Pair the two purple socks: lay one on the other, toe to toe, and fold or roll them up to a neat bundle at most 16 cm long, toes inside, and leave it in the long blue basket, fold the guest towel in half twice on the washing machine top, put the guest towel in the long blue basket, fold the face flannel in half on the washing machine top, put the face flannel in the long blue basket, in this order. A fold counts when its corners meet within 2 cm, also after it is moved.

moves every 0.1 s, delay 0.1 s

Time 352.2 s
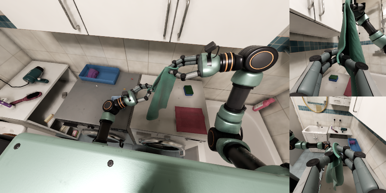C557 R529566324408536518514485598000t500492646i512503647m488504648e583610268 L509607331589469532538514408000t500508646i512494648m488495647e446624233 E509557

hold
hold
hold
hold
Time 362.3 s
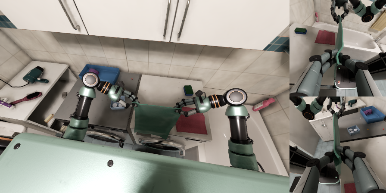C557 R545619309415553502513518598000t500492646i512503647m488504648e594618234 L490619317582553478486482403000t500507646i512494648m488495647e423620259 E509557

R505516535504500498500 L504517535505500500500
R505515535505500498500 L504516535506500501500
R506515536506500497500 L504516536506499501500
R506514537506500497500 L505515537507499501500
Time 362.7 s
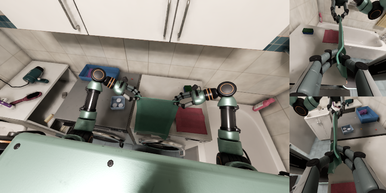C557 R547626324416554505513512598000t500492646i512503647m488504648e588618246 L492626332582554482486488402000t500507646i512494648m488495647e431619268 E509557

R506513537506501497500 L504515537507500501500
R506513538506501496500 L504515537508500501500
R506513538507500496500 L504515538508499501500
R506513538507500496500 L504514538508499501500
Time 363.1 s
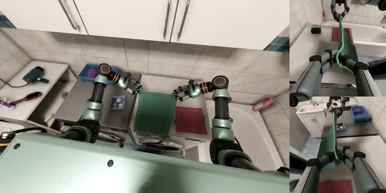C557 R549633341419557509514503599000t500492646i512503647m488504648e583615258 L494633348581557487486497401000t500507646i512494648m488495647e437616279 E509557

R506513538507501497500 L504515538508499502500
R506513537507501497500 L504515537507499502500
R506513537506500496500 L505514536507500501500
R506513538506500496500 L504514537508500501500
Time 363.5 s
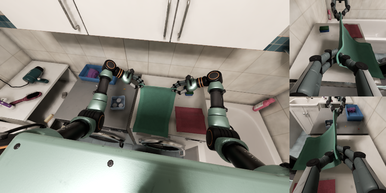C557 R552639357421559515514493599000t500492646i512503647m488504648e581609270 L496639364580560493487506401000t500507646i512494648m488495647e442610289 E509557

R506512535506501497500 L503514535508499502500
R504506521504501498500 L502509521
hold
L498500499
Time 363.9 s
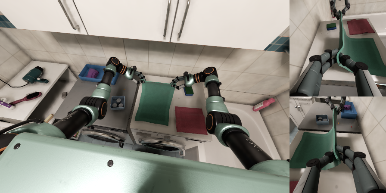C557 R554645370423561519513486598000t500492646i512503647m488504648e580599281 L498644378579561498486514402000t500507646i512494648m488495647e446601299 E509557

R500498497501500499500
hold
L498502499
hold
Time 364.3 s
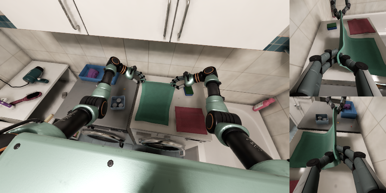C557 R554645371424562519513485598000t500492646i512503647m488504648e580599282 L498644379579561498487515402000t500507646i512494648m488495647e446601300 E509557

hold
hold
hold
hold
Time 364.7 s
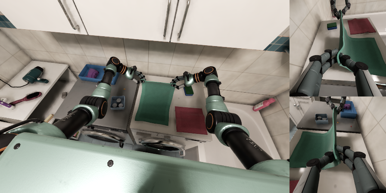C557 R554645371424562519513485598000t500492646i512503647m488504648e580599282 L498644379579561498487515402000t500507646i512494648m488495647e446601300 E509557

hold
hold
hold
R496501484503500500500 L493504484504500499500
R491504468507500500500 L488507469507500498500
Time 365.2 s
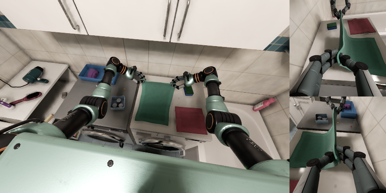C557 R553645370424562520513485598000t500492646i512503647m488504648e580599282 L498644378579561499487515402000t500507646i512494648m488495647e446601300 E509557

R488508457509500500500 L486510457508500497500
R489508455510500500500 L487510454509500497500
R491512455510500499500 L488515454511500498500
R493515456511500498500 L491517456512500499500
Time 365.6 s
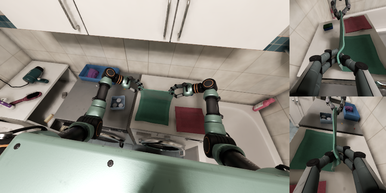C557 R549649354424559528513472595000t500492646i512503647m488504648e579614263 L494648362581559506487527405000t500507646i512494648m488495647e440615282 E509557

R494517458511500498500 L492519458512500499500
R494518458512500498500 L493520458512500499500
R495520459512500498500 L493522458512500499500
R496522463512500498500 L493524462512499499500
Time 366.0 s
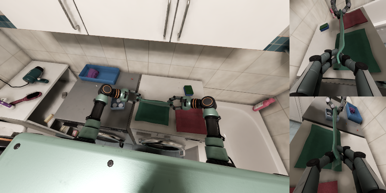C557 R546657337426556537512457589000t500492646i512503647m488504648e577622238 L491656345581556516488543411000t500507646i512494648m488495647e434622259 E509557

R496526467512500498500 L494528466512499499500
R496528471511501497500 L494530471512499499500
R497529475510501497500 L495530475511499500500
R497530477509501497500 L495531476510499500500
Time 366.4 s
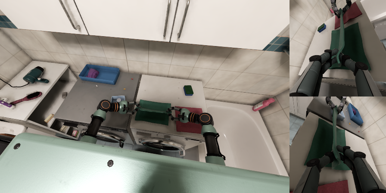C557 R545668324429552547511442581000t500492646i512503647m488504648e576624221 L489668332582551526489558419000t500507646i512494648m488495647e431624241 E509557

R498527481508501498500 L496528480508499500500
R498524484506501498500 L497525485506499501500
R499522487504501498500 L497524488505499501500
R499521489503501499500 L497522490504499501500
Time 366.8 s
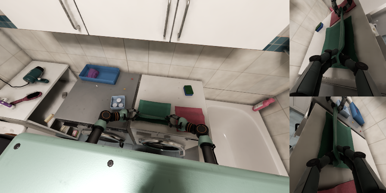C557 R544679317431549553510434574000t500492646i512503647m488504648e573623213 L489679326581549532490566425000t500507646i512494648m488495647e431623233 E509557

R499515491502501499500 L498517493503499501500
R500506496 L498507497
hold
hold
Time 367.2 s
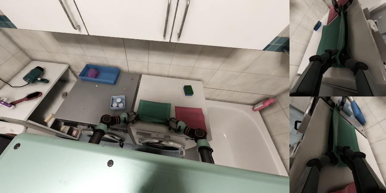C557 R543685315432549555510432573000t500492646i512503647m488504648e571623211 L488684324581548534490568428000t500507646i512494648m488495647e433623232 E509557

R501497501 L499498501
R501487508499499501500 L499488509499500500500
R501476516498499501500 L500477519497501500500
R502470522496499501500 L500471525495501500500
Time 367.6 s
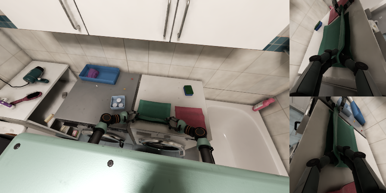C557 R543681317431549554510433573000t500492646i512503647m488504648e571623212 L488681326581548534490567427000t500507646i512494648m488495647e432623233 E509557

R503470523494499502500 L500471526494501500500
R503470524493499503500 L501471526493501500500
R504470524491499503500 L502470526491501500500
R504470524490499502500 L503471524490500500500
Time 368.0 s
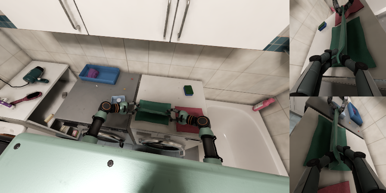C557 R544670326429551549511440579000t500492646i512503647m488504648e574624219 L489669337581551527489560421000t500507646i512494648m488495647e431624242 E509557

R505469526490499502500 L503469525490500500500
R505470526490499503500 L502471525490501501500
R504474522491499503500 L501474522491501501500
R500490500497500501500 L499490501497500500500
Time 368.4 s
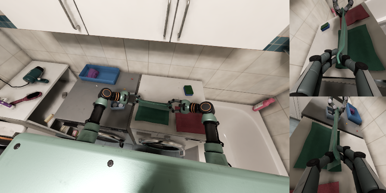C557 R546658337427555540512453587000t500492646i512503647m488504648e576623233 L491657348581555519488547413000t500507646i512494648m488495647e433623256 E509557

R497509476504500499500 L496510476503500499500
R496519465508500498500 L494520465508500499500
R496523466509501498500 L494524466510499500500
R497527472510501498500 L495528472511499500500
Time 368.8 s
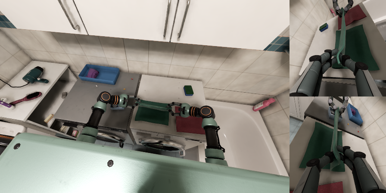C557 R544662329427554543511448585000t500492646i512503647m488504648e576624228 L490661340582553522489552415000t500507646i512494648m488495647e431623250 E509557

R497529478510501498500 L496530478510499500500
R498529481509501497500 L496529481509499500500
R498526482508501497500 L496527482508499500500
R498522484507501498500 L497523484507499500500
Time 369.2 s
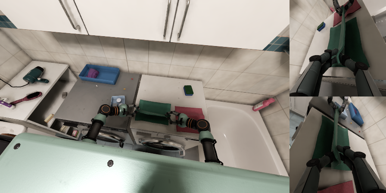C557 R543674320430550551510437577000t500492646i512503647m488504648e573623216 L488673331581550530490563423000t500507646i512494648m488495647e431623238 E509557

R499521486505501498500 L497521485506499500500
R500520488504500498500 L498520488506499500500
R499518490504500499500 L498519490505499501500
R500511494503501499500 L498512494
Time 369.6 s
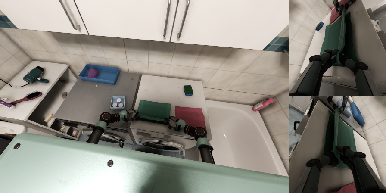C557 R543683316431548555509431572000t500492646i512503647m488504648e571623212 L488682326581547535491569429000t500507646i512494648m488495647e432623234 E509557

hold
L499500498501500500500
hold
hold
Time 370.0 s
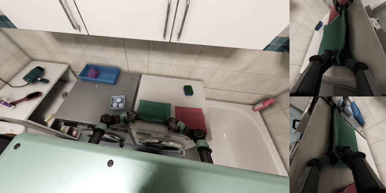C557 R543685315432547556509430571000t500492646i512503647m488504648e570623211 L488684325581546536491571430000t500507646i512494648m488495647e432623233 E509557

Rt500528483i500479488 L498500500
R501498500t500519489i500487492m500484491 L499499501t500479488i500515491m500514492
R501497501t500501497i500504498m500502497 L499498501t500498496i500499497m500498498
R501497502t500489500i500515500m500514499 L499498501t500512499i500487499m500486500
R501497501t500486500i500516500m500516499 L499498501t500515500i500486499m500484500
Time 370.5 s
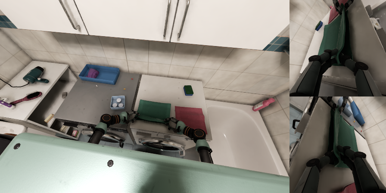C557 R543684315432547556509430571000t500492645i512505646m488505647e570623211 L488684326581546536491571430000t500507646i512493647m488495646e432623233 E509557

R500497501t500485501i500515500m500516500 L499498500t500516500i500486500m500484500
R500497501t500493500i500507500m500508500 L500497500t500507500i500493500m500493500
R501497500t500499500i500502500m500502500 L498497500t500501500i500498500m500498500
R509497495 L490497498
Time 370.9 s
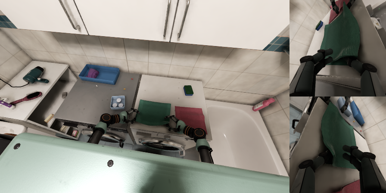C557 R543684316432548556509430571027t500477645i512521646m488521646e571623211 L488683326581547536491571430027t500523645i512479646m488479646e432623233 E509557

R516496490t500495500i500505500m500505500 L481496495t500505500i500494500m500495500
R521494488499500500500t500486500i500514500m500514500 L477495493498500501500t500515500i500486500m500486500
R521492490496500500500t500485500i500515500m500515500 L478492495496499502500i500486500m500486500
R514486501490501499500i500511500 L486486503491498504500m500489500
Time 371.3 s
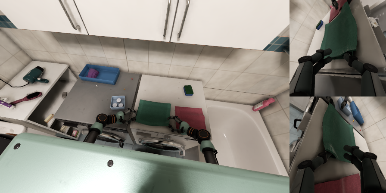C557 R549682313432548556509430571035t500473645i512525646m488525646e576622209 L481682325581548535490570429035t500527645i512474646m488475646e426622232 E509557

R506482512485503498500 L496482510486497506500i500495500m500495500
R503479519482504497500 L502479516484497507500
R502479521481504497500 L504479516483497508500
R502478521481504497500 L504478516483496508500
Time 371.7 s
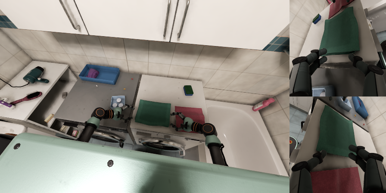C557 R553676316435560548510445583055t500463645i512536646m488536646e580622212 L478675329575559529488555418054t500536645i512465646m488465646e423621236 E509557

R502480518483503497500 L503480514484496508500
R501487510489502498500 L502487508489498505500
R500495502496501500500 L500495502
hold
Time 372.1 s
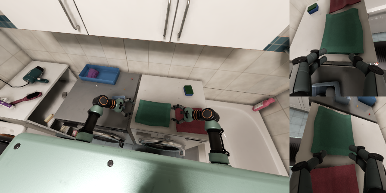C557 R554669323440572535512465593056t500463645i512536646m488536646e578623223 L479668334567572518487535407055t500536645i512464646m488464646e427623244 E509557

hold
hold
hold
R500500501 L501500500
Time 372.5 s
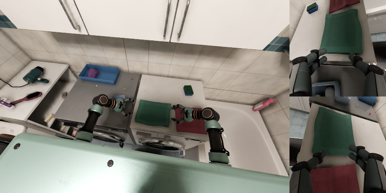C557 R554668323440572535513466593056t500463645i512536646m488536646e579623224 L478668334567572517487534407055t500536645i512464646m488464646e427623245 E509557

R499500501 L501500500
L501499500
hold
hold
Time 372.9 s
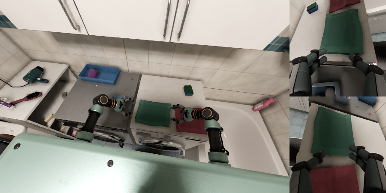C557 R554668324440572535513466593056t500463645i512536646m488536646e578623224 L479668334567572517487534407055t500536645i512464646m488464646e427623245 E509557

hold
R489508499494501496500t500505500i500495500m500495500 L512508495495499505500t500495500i500505500m500505500
R477517498488502493500 L525517491490498510500
R472520498485503492500 L531521490489497512500
R474521498485502491500t500505500i500495500m500495500 L530521490489497512500t500496500i500505500m500505500
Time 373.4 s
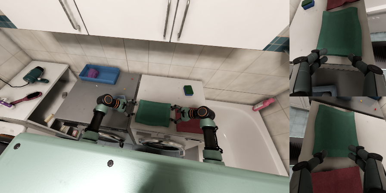C557 R549672323444577529512473595050t500466645i512533646m488533646e571624227 L484672333562577513486527405049t500533645i512467646m488467646e436624246 E509557

R479522498488502493500i500498500m500498500 L524521491491498510500t500496500i500503500m500503500
R484522498492501495500t500513497i500491498m500491498 L516522493493499508500t500487497i500509498m500510498
R492520498496501497500t500504500i500497500m500497500 L508520496t500497500i500503500m500503500
R497517497t500512497i500490498m500490498 L503517496t500502500i500500501m500500501
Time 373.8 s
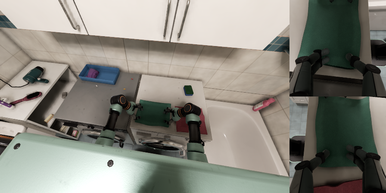C557 R540682322453587516513489598040t500472645i512529646m488529646e557624234 L494682329550587503487511402038t500528645i512472646m488472646e453624248 E509557

R499510490t500495501i500502501m500502501 L498510490t500506502i500497501m500497501
R498503481t500494501i500503501m500503501 L496503482
R497501475t500490502 L496501475m500498500
R496502474t500492502m500502501 L496501474t500503501
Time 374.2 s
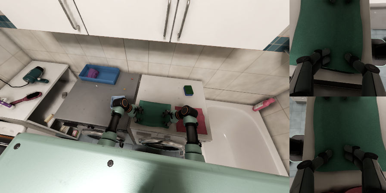C557 R539687319454587516514489598033t500476644i512525646m488527646e556624231 L494687325549587503487511402038t500527645i512472647m488472647e453624245 E509557

R496502475t500492502 L496502475
R497500477 L496500477t500504501
R498489485t500493502 L498488485
R499478492500499500500t500497501m500501500 L499477492500500500500t500501500i500502500m500503500
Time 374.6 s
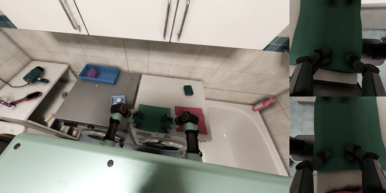C557 R538686310454587516514489598039t500472645i512528647m488528647e554624223 L493686316549587503487511402039t500527645i512472647m488471646e453624236 E509557

R500473490506499501500t500509498i500495499m500494499 L498473491505501498500t500493498i500505499m500504499
R500478482511499502500t500519495i500488497m500487497 L495478484510501496500t500484496i500510498m500510498
R500486475515498502500t500503499i500499500m500498500 L493486476514502494500t500499500i500501500m500500501
R500495473517498502500t500497501 L492495473516502493500m500499501
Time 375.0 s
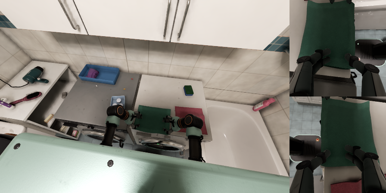C557 R538677304453585522513482598031t500476645i512524646m488524646e552623212 L492677311551585509486518403031t500523644i512476646m488475646e452623226 E509557

R500500473518498502500 L492500474516502493500
R500502475518498502500 L493502476516502493500
R500502476518498502500 L493502477517502493500
R500502475518498502500 L493502477517502493500
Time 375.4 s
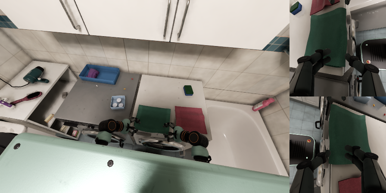C557 R538676295449576541511458590035t500474645i512526646m488526647e556617194 L489676302560576526486542410035t500527645i512475646m488475647e444617209 E509557

R500502476517498502500 L493503478516502493500
R500504478518498502500 L494505479517502493500
R500508485518498501500 L495508485517501494500
R501512490518499499500 L497511491517501496500
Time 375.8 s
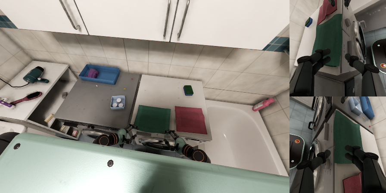C557 R538677285446561558510436576035t500473645i512526646m488526647e561609180 L486677293568561541489564424035t500527645i512475646m488474647e436609197 E509557

R501515496518499498500 L499515496517501497500
R500517500517500498500 L500517501518500497500
R500518503518500498500 L500518503518500497500
R500519503518500497500 L500519503518500497500
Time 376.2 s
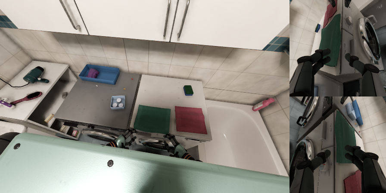C557 R538683283446545571508419558035t500473645i512526646m488526647e561609179 L485683290571545554493582443035t500527645i512475646m488474647e435608196 E509557

R500518503518500497500 L501518503518500498500
R501517504517500497500 L501517504517500498500
R501510503511500498500 L500510503511500499500
hold
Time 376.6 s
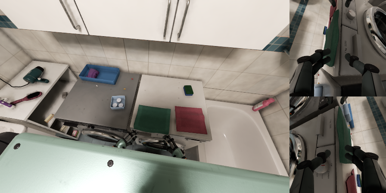C557 R538691284447527581505406535035t500473645i512526646m488526647e561614187 L486691292572527564496594465035t500527645i512475646m488474647e437614204 E509557

hold
hold
hold
hold
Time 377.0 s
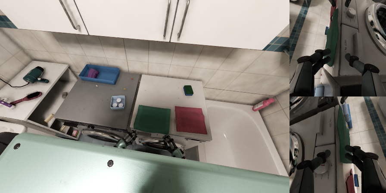C557 R538692284448525582504405531035t500473645i512526646m488526647e561615188 L485691292572524565496595469035t500527645i512475646m488474647e437615206 E509557

R502500507500499500500t500505500i500495500m500495500 L501499508500501500500t500495500i500504500m500505500
R503499513500498501500 L501499516500502499500
R504499516500497501500t500505500m500495500 L501499519500503499500i500504500m500505500
R504499516t500503499 L501499518t500497499m500503499
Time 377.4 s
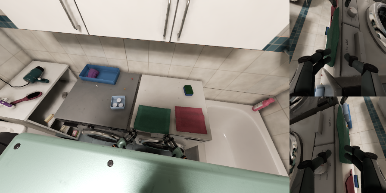C557 R539691287446524581504405531029t500476645i512523646m488523647e562616190 L486691295573524564496595469030t500524645i512477646m488477647e437616208 E509557

R503499515t500510497i500492498m500492498 L501499516500501500500t500489497i500508498m500508498
R502497513500499500500t500503499i500498499m500498499 L502498513t500497499i500502499m500503499
R501493508t500508498i500494498m500494498 L501493508t500491497i500507498m500507498
R500488503t500495502i500503501m500503501 L500488503t500505502i500498501m500497501
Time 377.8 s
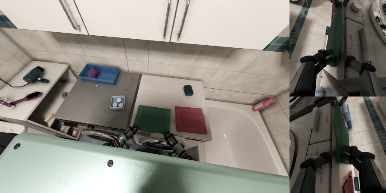C557 R540691293444524580504405532016t500484644i512517645m488517646e563618194 L486691301575524562496595469016t500516644i512482645m488483645e436618212 E509557

R500487500 L500487501
R500488502 L500488502t500507503
R501490505 L501490504i500498501
R501492507 L501491506t500502501
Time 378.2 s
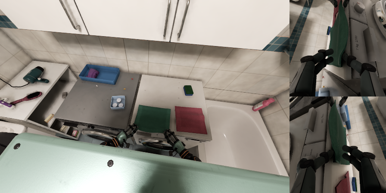C557 R540686294444524579504405531023t500480645i512519646m488519646e564617192 L486686303575524562496595469023t500521646i512481646m488481646e436617210 E509557

R501495508 L502493508
R501497508 L502495511t500496499
R501498508 L503496513501500499500t500494498
R501499507 L503496515t500492498
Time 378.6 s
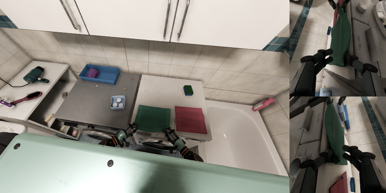C557 R541684298444524579504405531024t500479646i512520646m488520646e564617193 L486684304575525561495594468030t500528647i512480647m488481646e435616210 E509557

R501499506 Lt500490498
R501500504 Lt500488498
Lt500487498
Lt500485497
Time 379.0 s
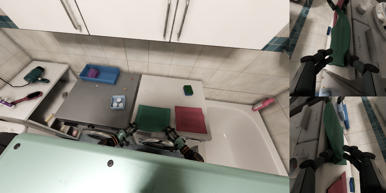C557 R541683299444524579504405531024t500479646i512520646m488520646e564617194 L486684305575526561496594466031t500528646i512480647m488481646e435617211 E509557

L503496514t500484497
Lt500483496
R500501503 Lt500483496
R500501505 Lt500482496
Lt500481495
Lt500480495
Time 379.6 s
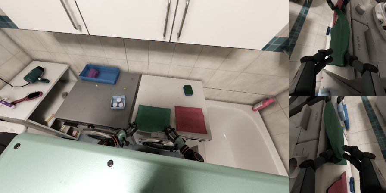C557 R541683300444524579504405531024t500479646i512520646m488520646e564618195 L486685305575526560495594465029t500527647i512480647m488481646e435617211 E509557

Lt500480494
Lt500479494
R500501503499500501500 L503494514t500479493
R500500503495499502500 L502496506505501499500t500478493
R501500504489497503500 L501497499503502498500t500478493
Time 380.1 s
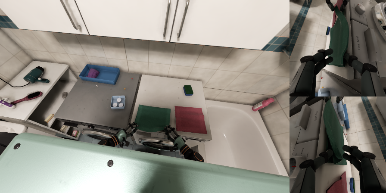C557 R541683300444524579504405532024t500479646i512520646m488520646e564618195 L486685304575526560495594465027t500525646i512480647m488481646e435617211 E509557

R501500506486497503500 L501499497496502499500t500496499
R501499506485499502500 L500496501490501501500t500511504
R501499504485500502500 L501495508487500502500t500515505
R501499504485500502500 L501497511484500502500
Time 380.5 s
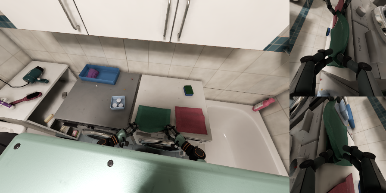C557 R541684300441536572506413548024t500479646i512520646m488520646e566618193 L487683303577529557495592461012t500509642i512480647m488481646e434616209 E509557

R501500505485500502500 L502499514484500503500t500506501
R501501505487501502500 L501500513485500503500
R501500504492501501500 L501500508490499501500
hold
